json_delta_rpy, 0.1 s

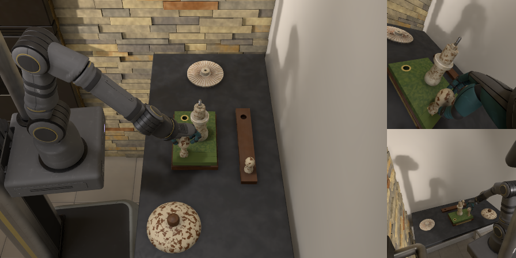R 435 -28 119, -3 17 -99, 99 15 0, 36, tips 12 14 105, 20 63 105, 5 63 105. Base. Camera 383 -779 1134, 7 61 -79, 99 -11 0

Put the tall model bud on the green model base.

{"arm": {"position": {"x": 10.1, "y": -8.2, "z": 8.6}, "rotation": {"roll": 0.0, "pitch": 0.0, "yaw": 0.3}, "grip": 0.63, "thumb": {"thumb_x": 0.0, "thumb_y": -2.4, "thumb_z": 0.0}, "index": {"index_x": 0.0, "index_y": 2.5, "index_z": 0.0}, "middle": {"middle_x": 0.0, "middle_y": 3.8, "middle_z": 0.0}}}
